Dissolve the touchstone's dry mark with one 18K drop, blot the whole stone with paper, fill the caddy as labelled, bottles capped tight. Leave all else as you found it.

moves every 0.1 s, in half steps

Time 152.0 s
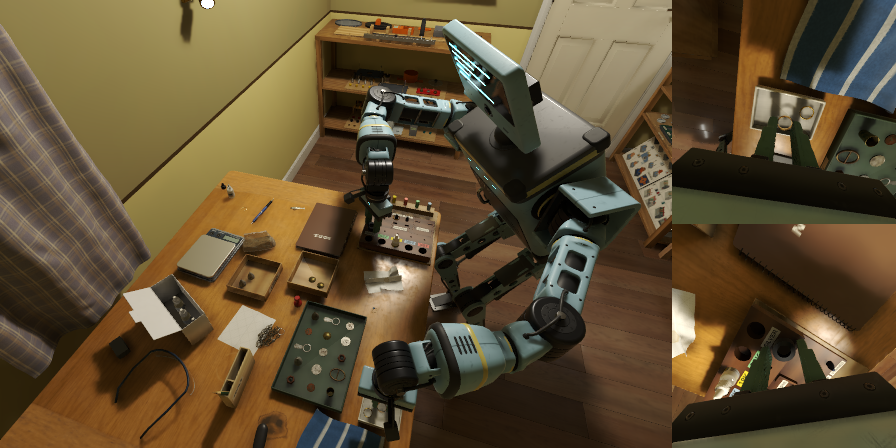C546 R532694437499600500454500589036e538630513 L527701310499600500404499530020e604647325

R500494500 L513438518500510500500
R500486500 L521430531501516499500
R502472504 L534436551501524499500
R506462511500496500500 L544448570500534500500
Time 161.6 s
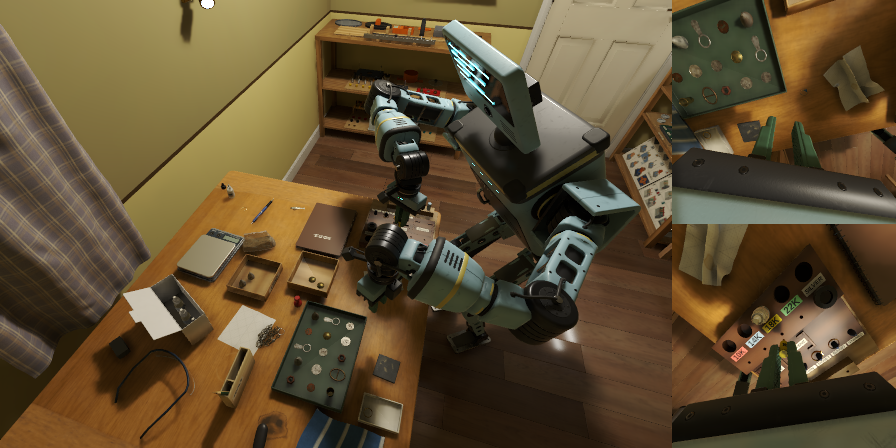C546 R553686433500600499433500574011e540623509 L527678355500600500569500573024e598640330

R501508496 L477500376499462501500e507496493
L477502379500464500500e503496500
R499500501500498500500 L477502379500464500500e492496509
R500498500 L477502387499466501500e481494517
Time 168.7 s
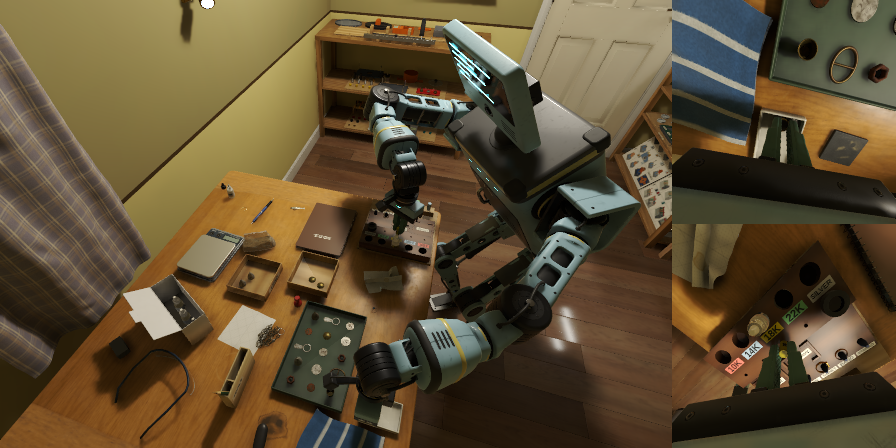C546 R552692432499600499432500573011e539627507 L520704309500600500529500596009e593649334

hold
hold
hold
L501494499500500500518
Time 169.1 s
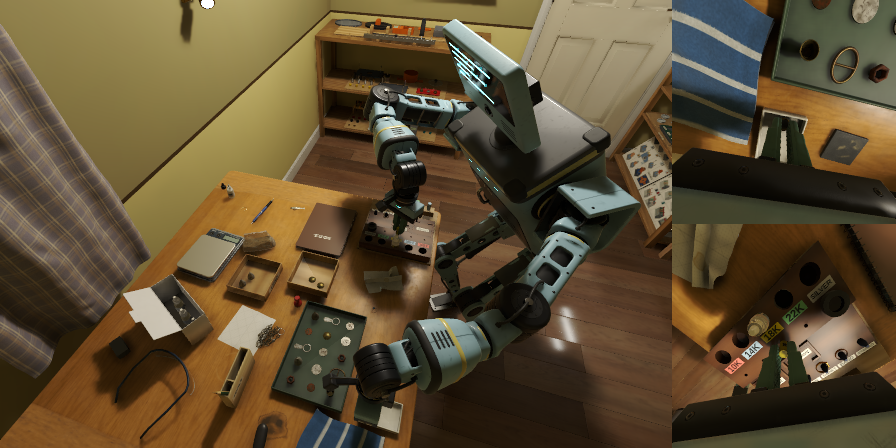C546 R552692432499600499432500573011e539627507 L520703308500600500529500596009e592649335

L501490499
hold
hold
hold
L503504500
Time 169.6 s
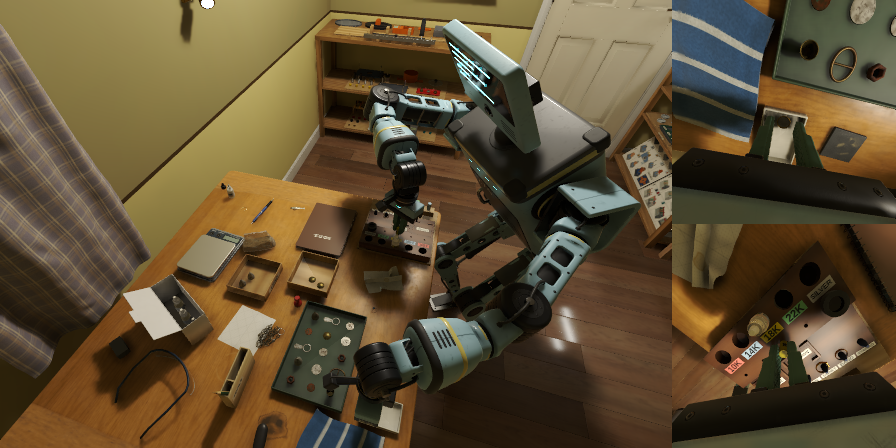C546 R552692432499600499432500573011e539627507 L520702308500600500529500596027e593648335

L504508498
L506510497
L503510497
L501508499
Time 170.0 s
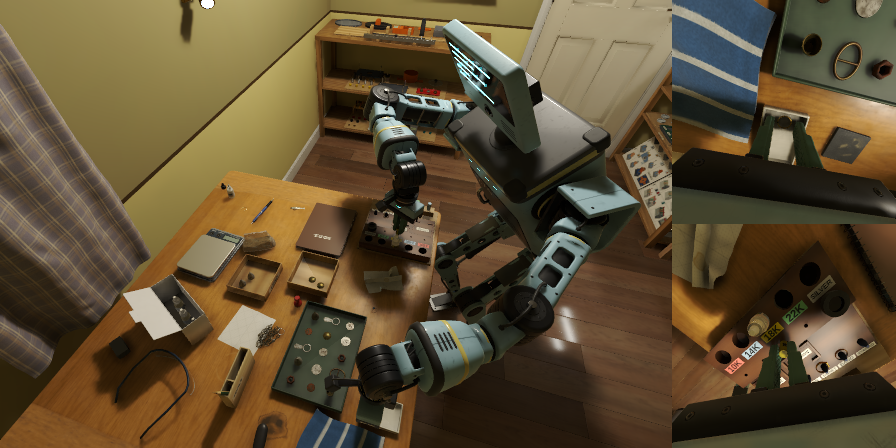C546 R552692432499600499432500573011e539627507 L521704308500600500529500596027e594649334

L500506500
hold
hold
L500500500500500500487
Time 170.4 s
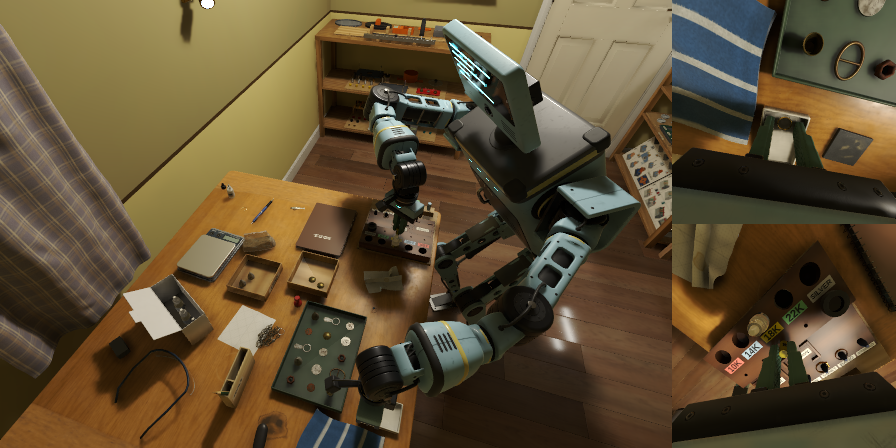C546 R552692432499600499432500573011e539627507 L521704308500600500529500596027e594650334

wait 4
L499500501500500500495
hold
hold
hold
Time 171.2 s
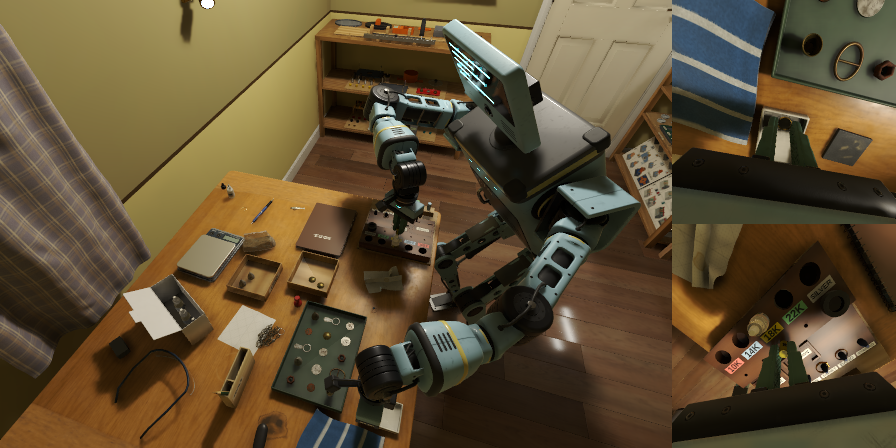C546 R552692432499600499432500573011e539627507 L520704308500600500529500596018e594650334

R500500500500500500513 L500494500
L500486500
L503472503
R500498500 L506458508500498500500
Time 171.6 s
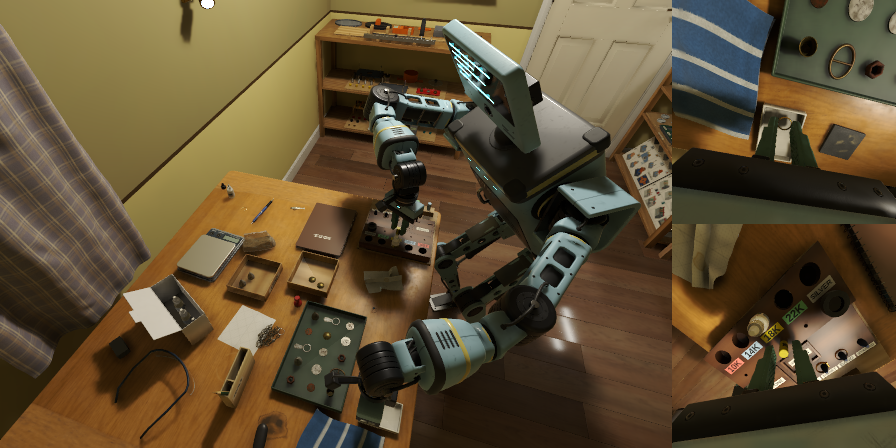C546 R552692432499600499432500573024e539627507 L521701308500600500529500596018e594648333

R500490500 L513444515500496500500
R500478500 L518434525500494500500
R502464504 L529438539500488500500
R503450511501500499500 L542446554500484500500e551480460
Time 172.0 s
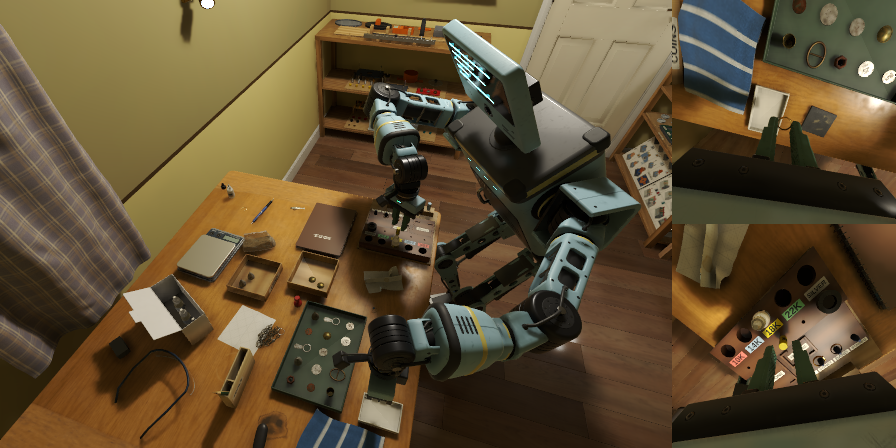C546 R552687433500600499432501573024e540625508 L526687315499600499522501597018e601644327

R511448532504500496500 L556458569501482499500
R517454555508500491500 L566466582501480499500
R526472583511500488500e504480562 L567470589501478499500
R532488602514498485500 L569472590501476499500
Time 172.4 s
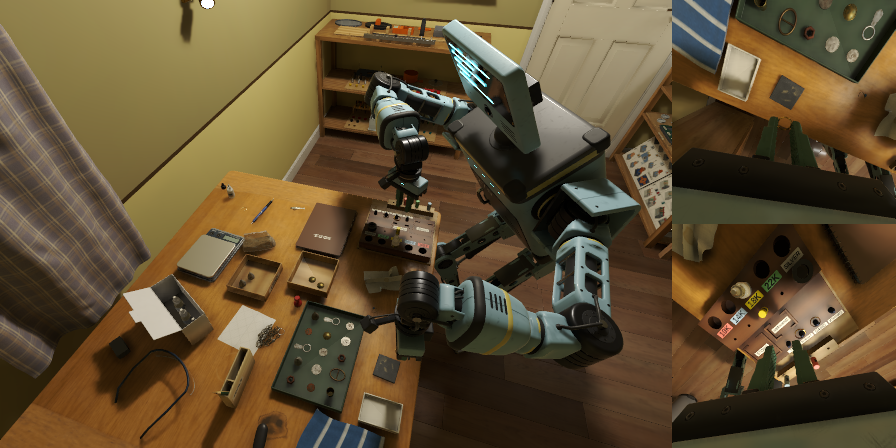C546 R557678446506600505432500573024e541620517 L540679333499600499507501600018e613642320

R531500604515498484500 L569470590503476500500
R527510594514500485500 L569472590503476500500
R522522570511500491500 L569472590503476497500
R514530546507500496500 L567472589503478497500e517484494
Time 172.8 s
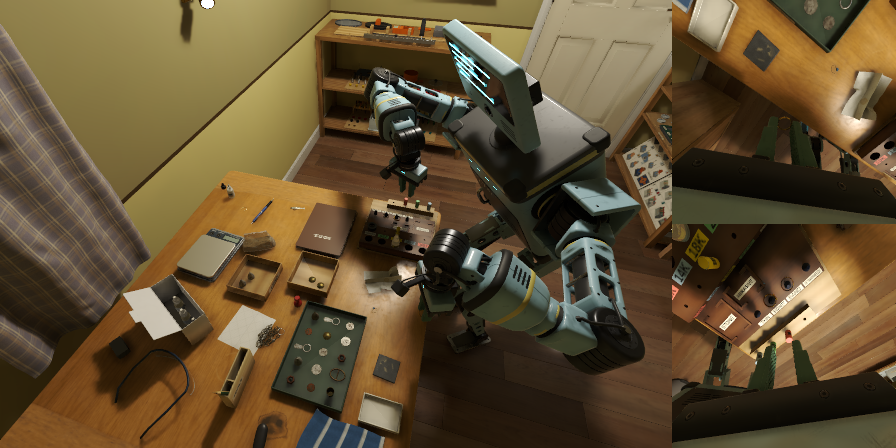C546 R562681464514598513431500573024e541622531 L555673352500600499490501599018e620642317

R506526525 L566472585501478499500
R505518513501500499500e500508506 L560474579501480499500e506476500
R503510506e500502503 L545482560501484499500e503472503
Re501498501 L528488537501490499500e500478500
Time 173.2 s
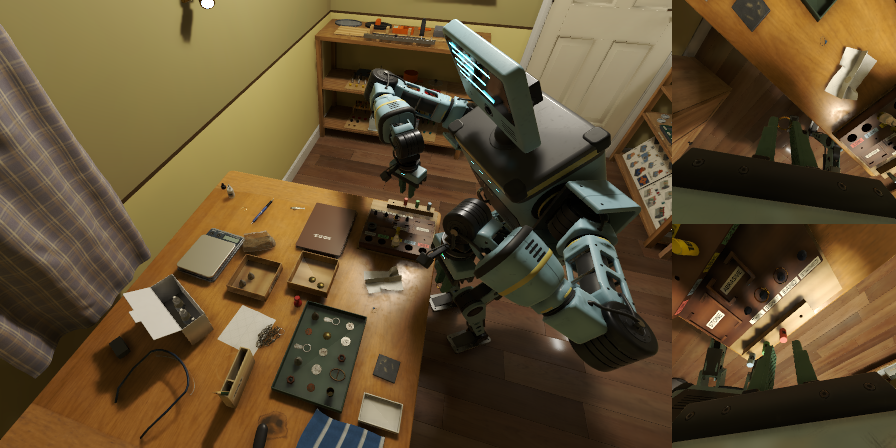C546 R563685467515598514431500573024e541624534 L566668365500600499477501597018e622636316

L512494519
hold
hold
L500500500
hold
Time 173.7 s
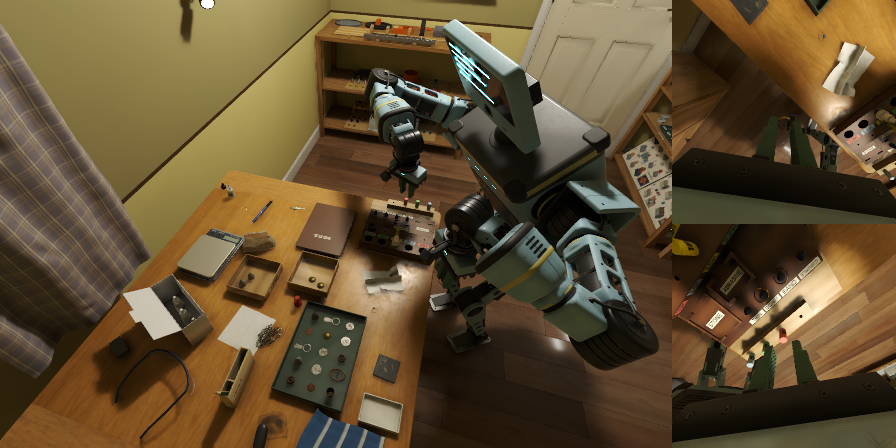C546 R563685467515598514431500573024e541624534 L568667367500600499476501597018e622635317

R500506500
R501514501
R503522503
R504528504
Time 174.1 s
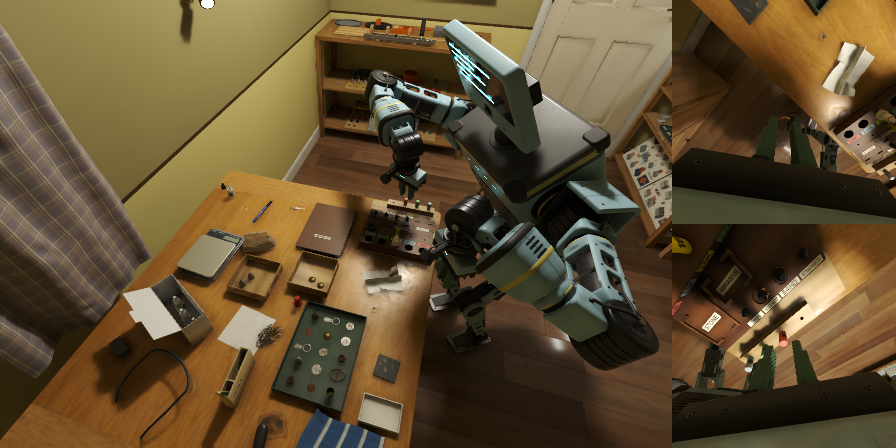C546 R563688467515598514431500573024e541625534 L568667367500600499476501597018e622635317

R503528503
R501526501
R500520500
R500514500
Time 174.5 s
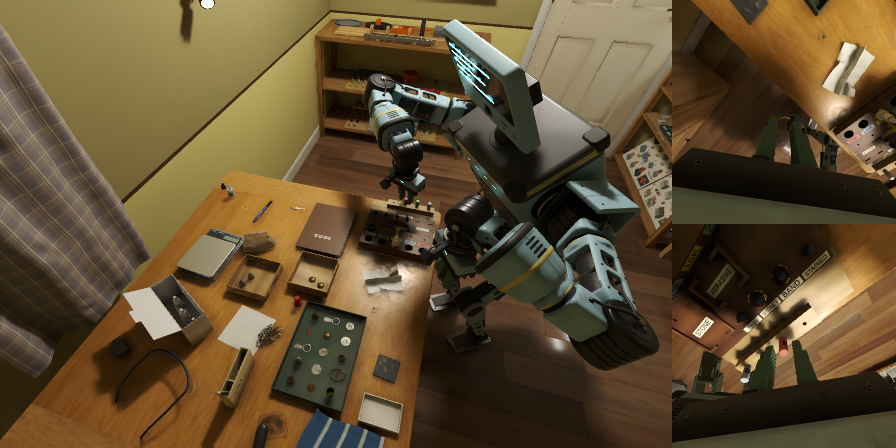C546 R564693468515598514431500573024e540629534 L568667367500600499476501597018e622635317

hold
hold
hold
R500500500500500500485
hold
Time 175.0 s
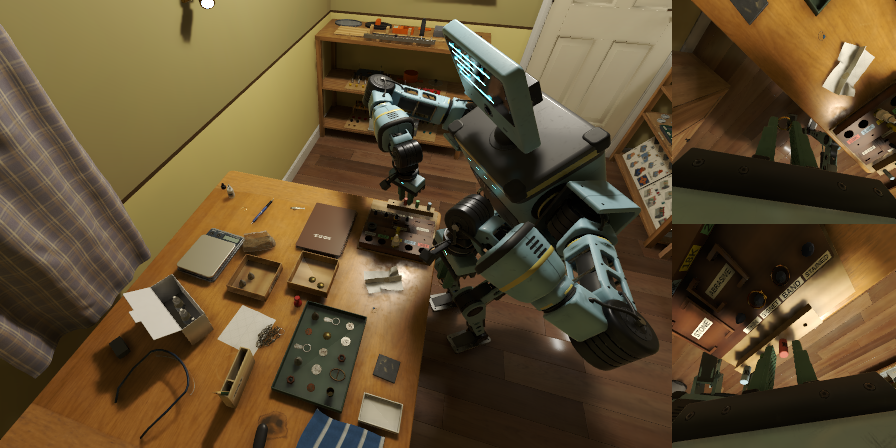C546 R564694468515598514431500573021e540629534 L568667367500600499476501597018e622635317

hold
hold
hold
R500500497500500500497
R500498497 L497502509500496500500
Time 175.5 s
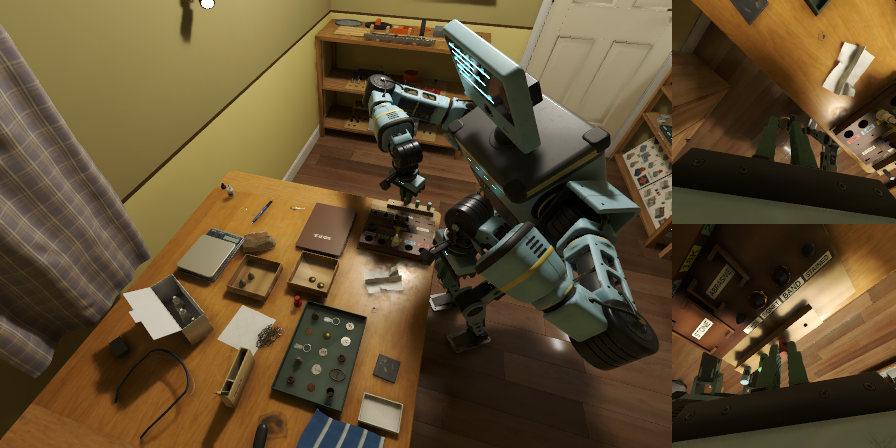C546 R564694467515598514431500573011e540629534 L567667367500600499475501597018e622635317

R500496500 L491504524501492501500
R500488500 L482506551500484500500
R500476500 L472510581500474500500
R499462504500502500500 L465514604500466500500
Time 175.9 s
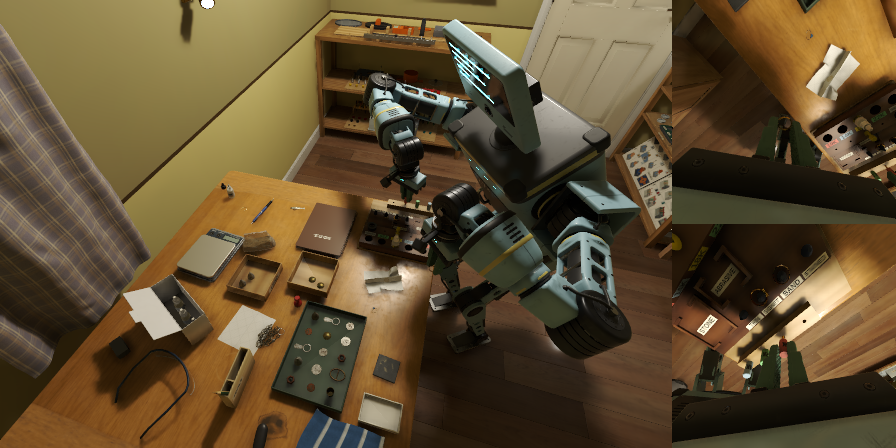C546 R564691467515598514431500573011e540628534 L564669378500600499464501593018e613634321

R497450509500504500500 L459514616501462501500
R491444521500510500500e516470532 L459514619501460501500e410476569
R483444544500516500500e524474559 L461516617501460501500
R472452570500524500500e534488590 L459514619501460501500
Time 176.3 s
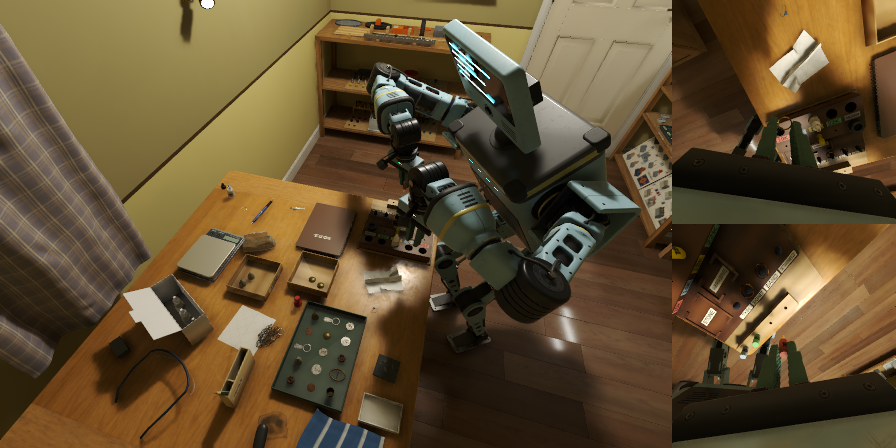C546 R561678474516598513438500579011e544622541 L555673406501600500436501577018e593630336

R462466596500530500500e547502611 L459516621501460501500
R456474610500534500500e557516617 L458514620501460501500
R456478616501534499500e564522610 L459514619501460501500
R455480617501536499500e569528601 L459516616501462501500
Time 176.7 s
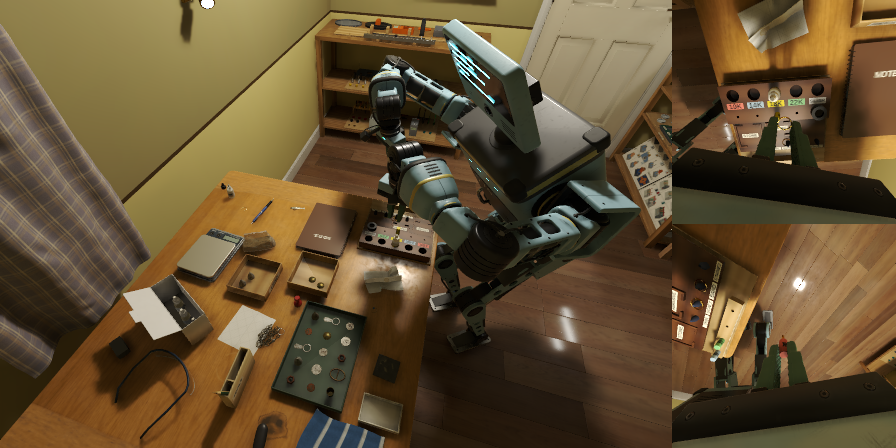C546 R553673495518598508457500590011e556625565 L547676429501600500418501557018e578628358

R454480616500536500500e572530590 L461518614501464501500
R455480614501534501500e568526573 L464522599501468501500
R455480612501534501500 L472528576501476501500
R463486592501528501500 L481536549501486501500
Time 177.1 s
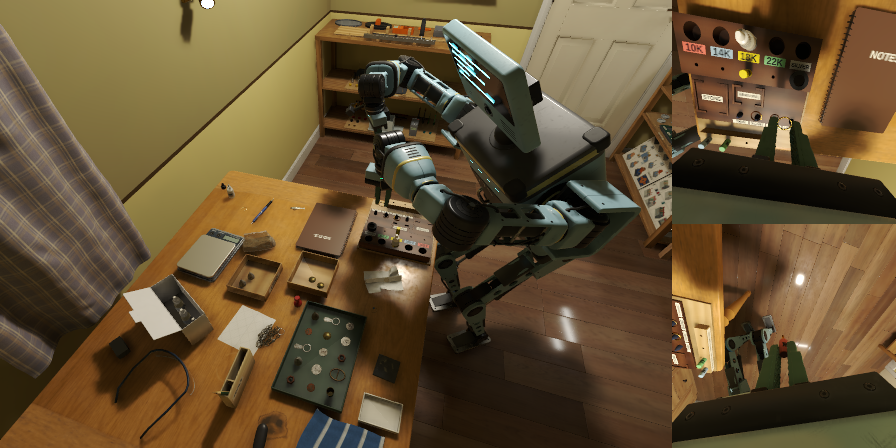C546 R543668522520598502485501599011e571631582 L540682452501600500407501536018e571629379

R473490566503520500500 L485544533501492501500
R484494537503512500500 L489544526500494500500
L492544523500496500500
L492536520
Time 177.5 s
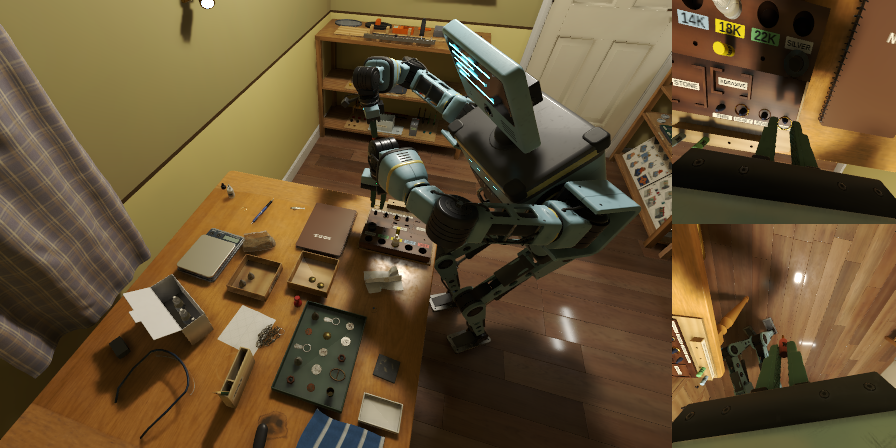C546 R540667529520598501493500600011e575634585 L538691458501600500405500532018e569635385

L493526513499498501500
R500500500 L497514509
hold
hold
hold
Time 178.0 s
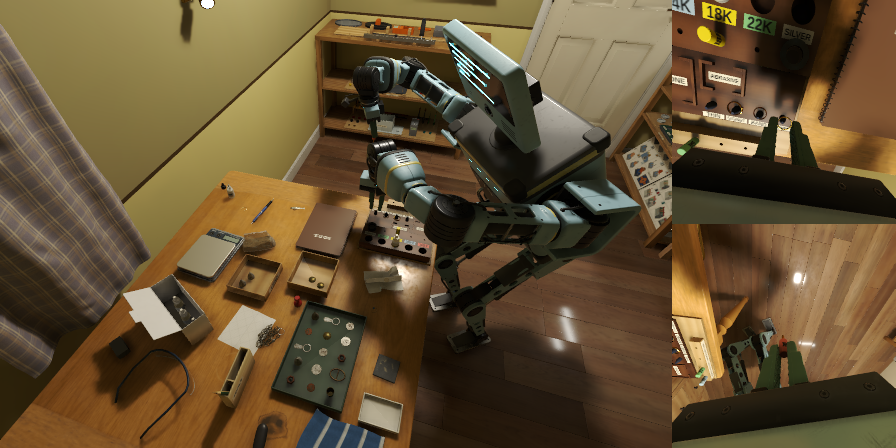C546 R540667529520598501492500600011e575633585 L537694459500600500405500531018e568637388

L503506503
L504512507
L504518507
L503522506
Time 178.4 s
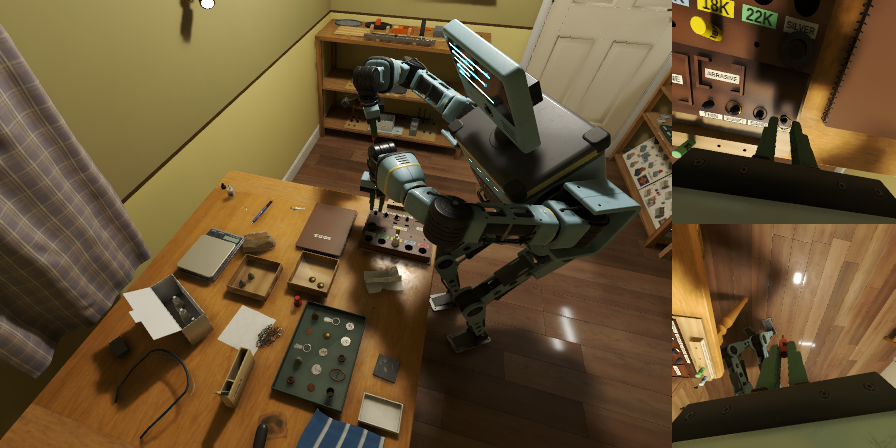C546 R540667529520598501492500600011e575633585 L538696460500600499405500531018e568638388

L503524503
L501522501
L500516500
L500510500
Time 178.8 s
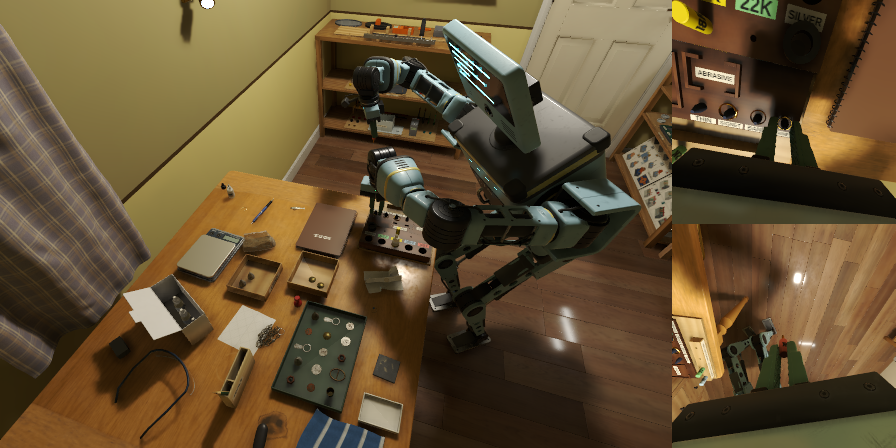C546 R540667529520598501492500600011e575633585 L538701460500600500405500531018e568641389

hold
hold
hold
L500500500500500500510
L500500500500500500506
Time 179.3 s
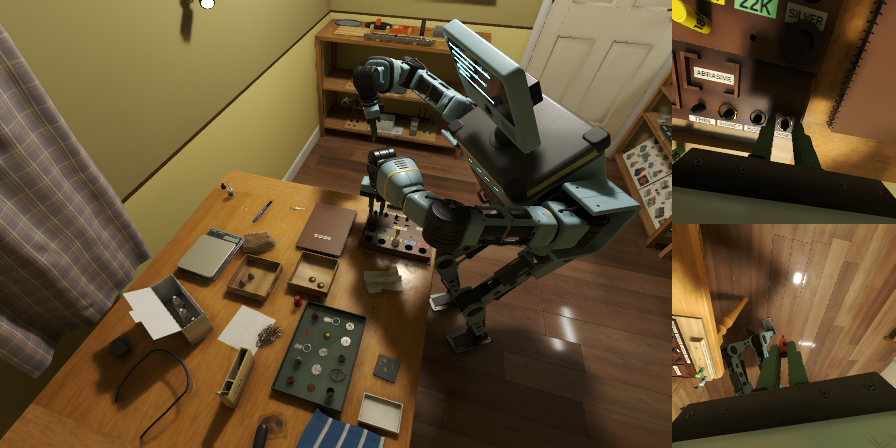C546 R540667529520598501492500600011e575633585 L538701460500600500405500531027e568641389

hold
hold
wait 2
L500494500e501490499
L500484500
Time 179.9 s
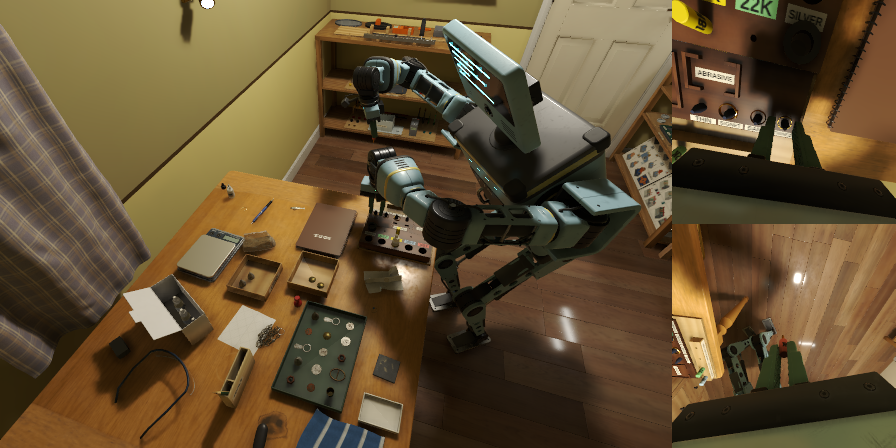C546 R540667529520598501492500600011e575633585 L538700460500600500405500531024e568640389

L500470497
L500454492
R501500493500498500500 L500440483
R505502480500494500500 L499430475
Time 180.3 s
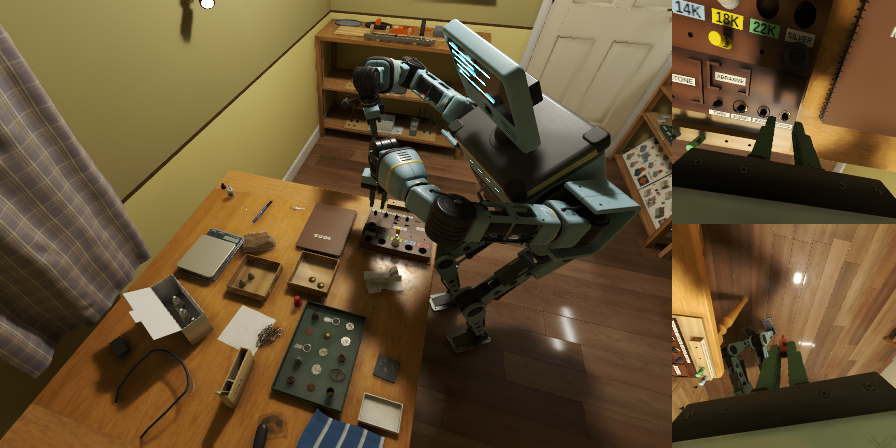C546 R540667528520598502491500600011e575633585 L538689458500600500405500531024e569635387

R516506454500488500500 L499432460e510460466
R525510424500482500500 L497444445
R533512402500476500500 L496462422501502499500
R537514389500472500500e439468437 L496482397
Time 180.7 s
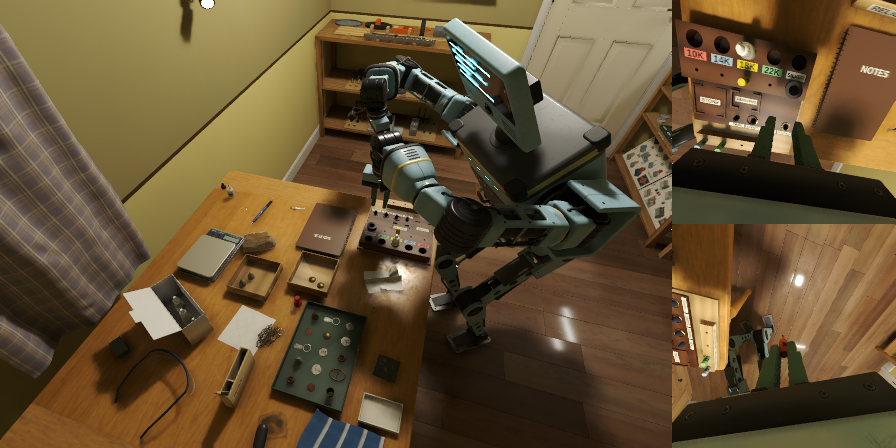C546 R546670510519598505476500597011e567630578 L537679444500600500405500532024e571629376

R538514384500470500500e436464425 L495496383500502500500
R539512383499470499500e434468413 L497500378500502500500
R539514383497470500500e437472401 L497500376
R539514383497470500500e440478391 L497502376499502499500
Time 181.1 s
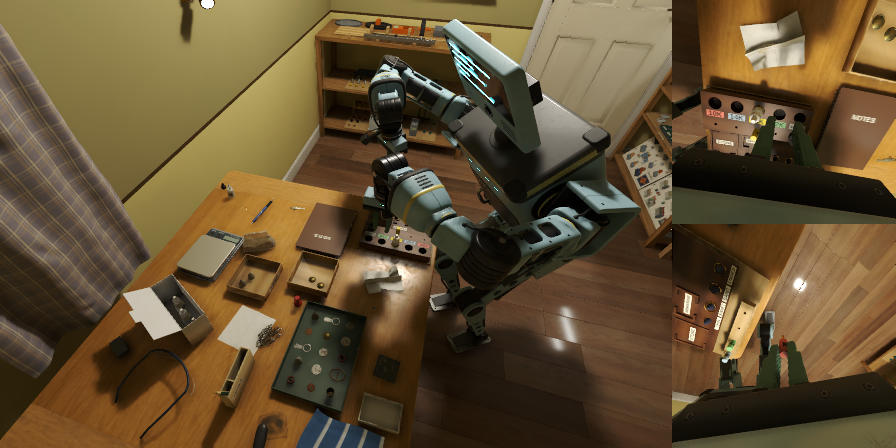C546 R554673486518598509455500589011e553623559 L536678417500600501406500533024e579631355

R539514383499470499500e447478381 L495500377
R538514384499470499500 L495500377500502500500
R538516382499470501500 L497500376500502500500e553506432
R538514384499472501500 L495500377499502499500e552504442
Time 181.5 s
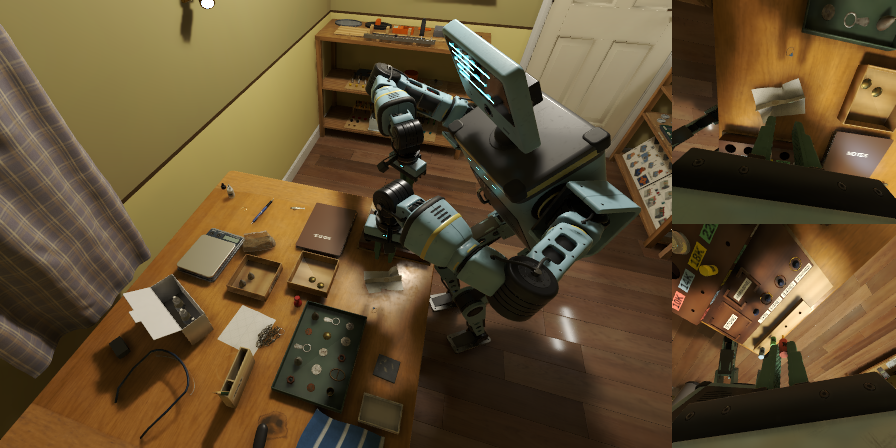C546 R561675464516598513438500579011e543619532 L535679394500600501406500535024e590632339

R539514383499470499500 L497500376499502499500e552502448
R538514384499470499500 L495500377500502500500
R537518391497472500500 L495498377500502500500
R530522404499476501500 L495500377
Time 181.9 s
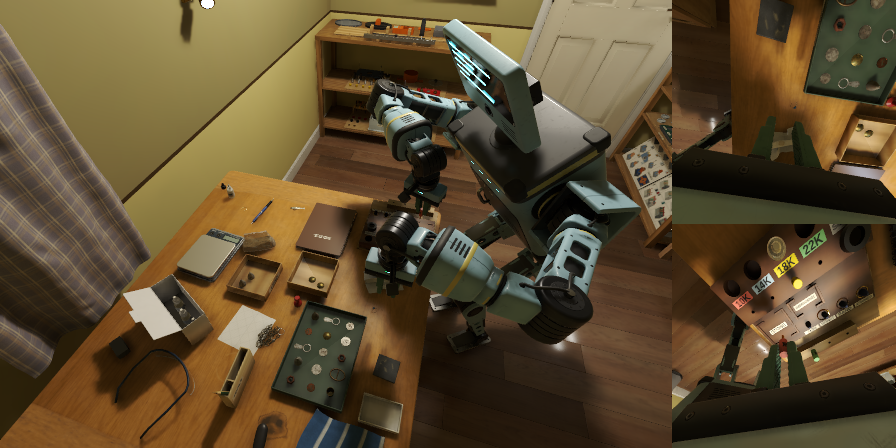C546 R570679437513598516421500562011e542620504 L534678364500600501407500536024e601634328

R523526426500482500500e513514419 L497502381499502501500
R516532451500486500500e511510447 L497508390
R508530471497492500500e506514467 L498516410499502499500
R502522486497496500500 L497526439
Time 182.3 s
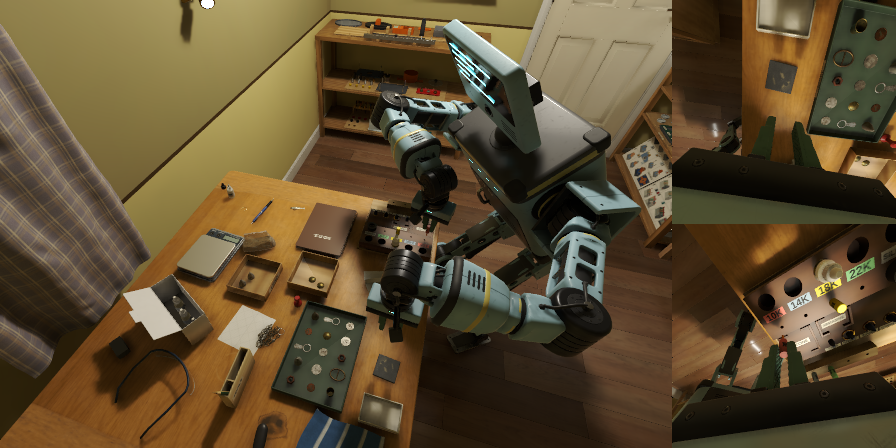C546 R573685427511598517416500554011e544623490 L533681342501600501407500538024e607636324

R500512494 L497536459
R500506497 L498542468499500501500
L499544472
L499544472e504512496
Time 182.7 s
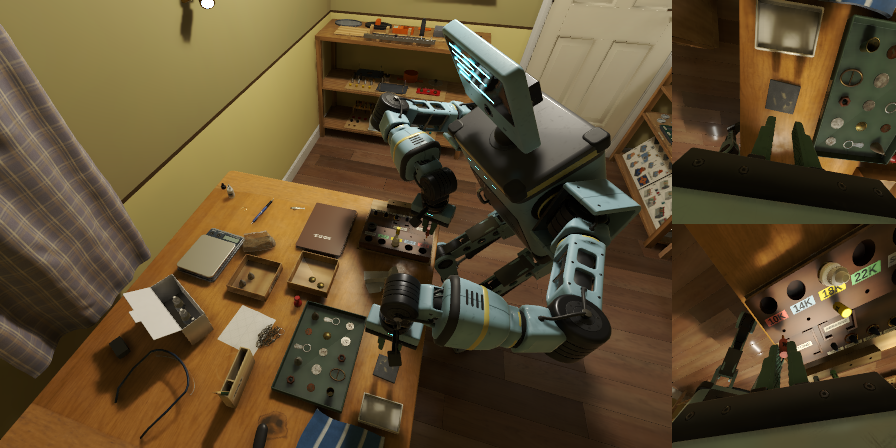C546 R573687426511598517416500554011e544624489 L533689336500600500407500538024e609640322

L498544473e503512497
L498542476e506512497
L499536480
L500524486
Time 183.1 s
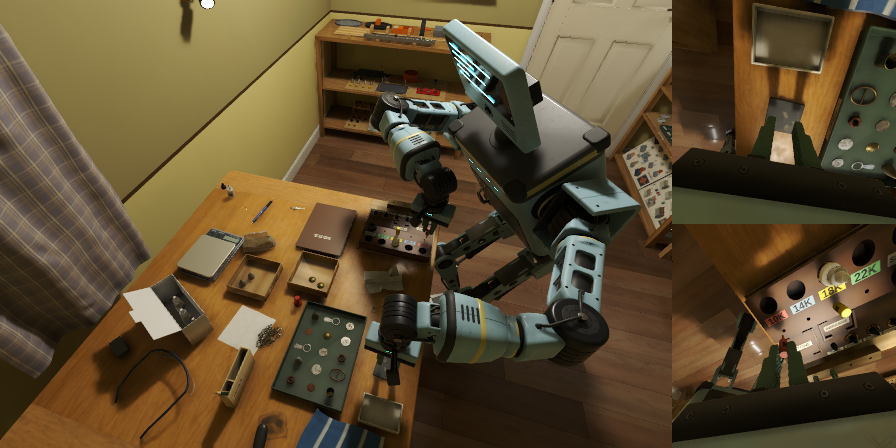C546 R573687426511598516416500554011e544624489 L532698330500600500407500538024e610643322

L500512492
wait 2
L500500500
hold
R499500499
R496502499
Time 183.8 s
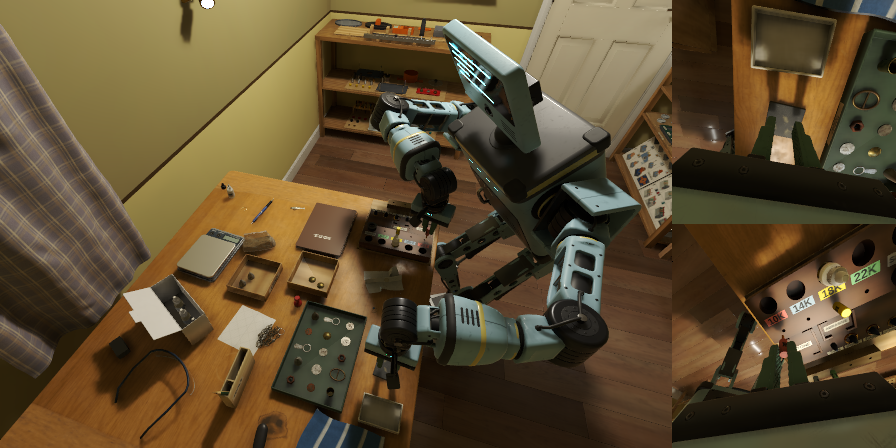C546 R573687426511598516416500554011e544624489 L532699329500600500407500538024e610644322

R494502497
R491504497
R494504497
R499504499
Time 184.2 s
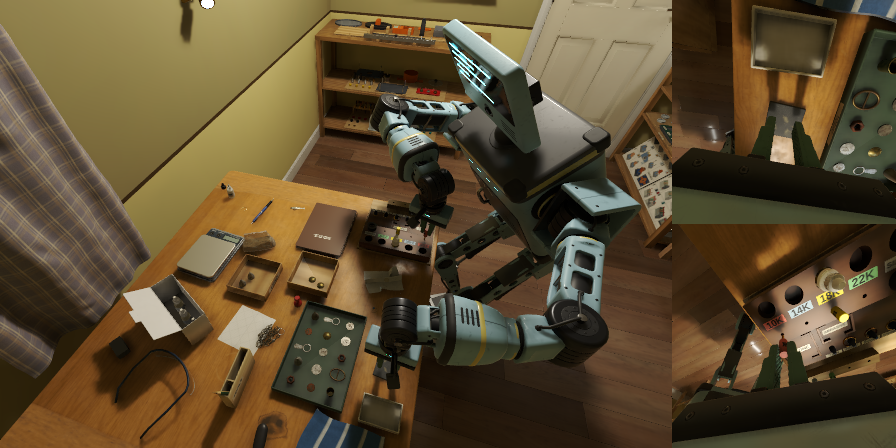C546 R572687426511598516416500554011e544625489 L532699329500600500407500538024e610644322

R500506500
R500510500
R500510500
R500510500500498500500
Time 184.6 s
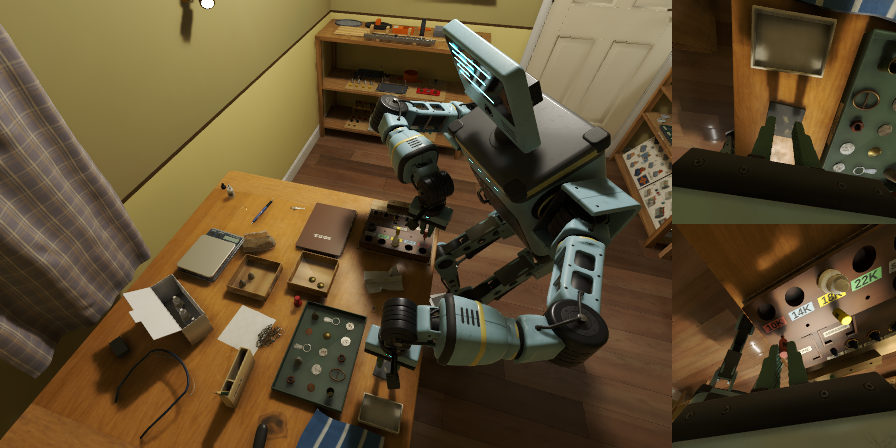C546 R572689426511598517416501554011e544626489 L532699329500600500407500538024e610644322

R500512500
R500512500
R500510500
R500510500
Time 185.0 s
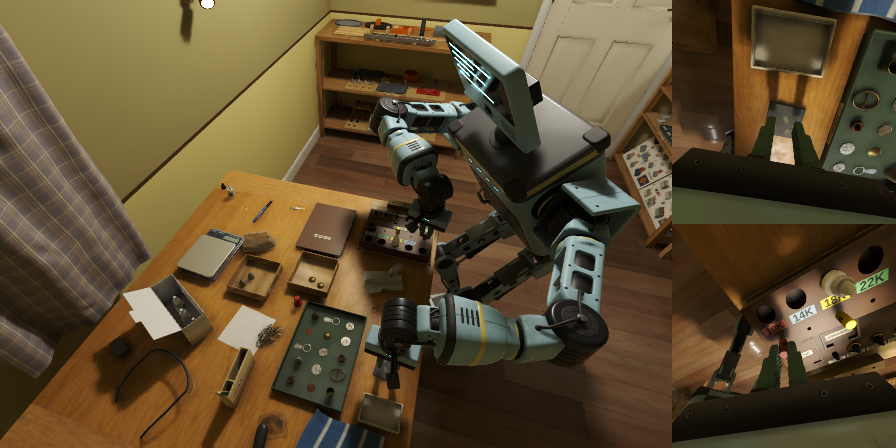C546 R572691426511598517415501553011e543627489 L532699329500600500407500538024e610644322

R500508500
hold
R500500500
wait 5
L500500500500500500540
L500500500500500500540
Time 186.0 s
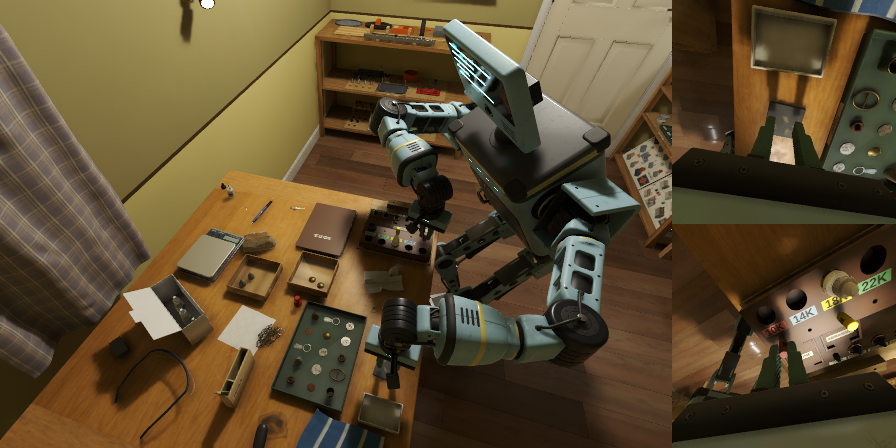C546 R572692426511598517415500553011e543628489 L532699329500600500407500538032e610644322

L500500500500500500540
L500500500500500500526
hold
hold
hold
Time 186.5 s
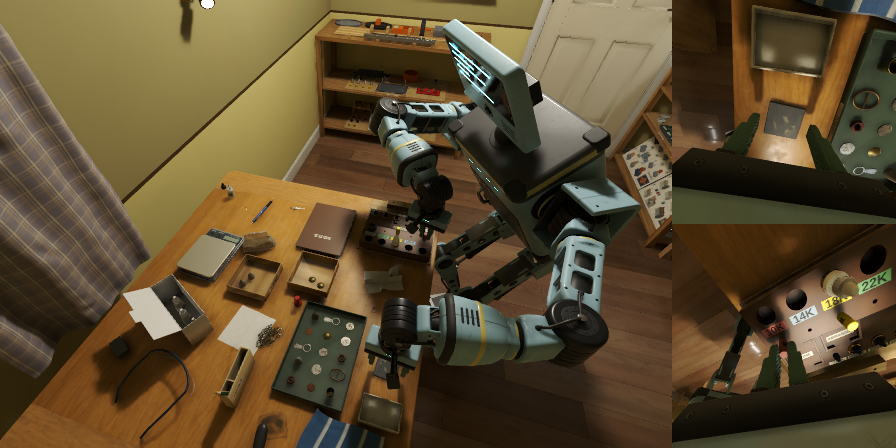C546 R572692426511598517415500553011e543628489 L532699329500600500407500538066e610644322

L501504501
L500508503
L500510503
L502510504
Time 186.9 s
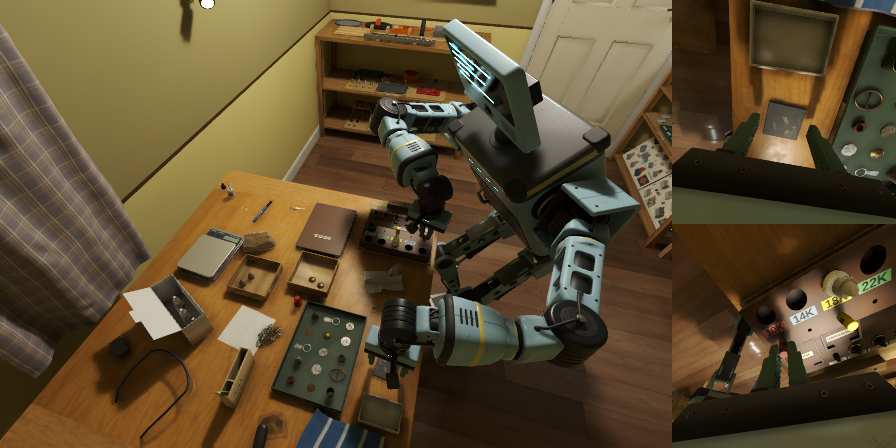C546 R572692426511598517415500553011e543628489 L532701330500600500407500538066e610644322

L502510504
L500510503
L500510503
L499510501
